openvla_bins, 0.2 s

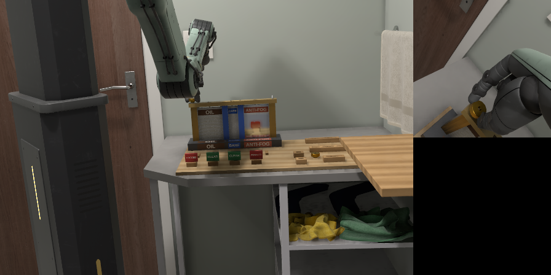R -50 -143 1725, 8 97 24, -27 -21 94, 0, tips 6 41 148, 35 67 151, 8 53 84, -13 50 74. Base. Camera 444, -7 -97 -23

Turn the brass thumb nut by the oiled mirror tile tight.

128 128 128 128 128 128 0 129 127 127 126 129 128 128 128 128 128 128 129 128 128 128
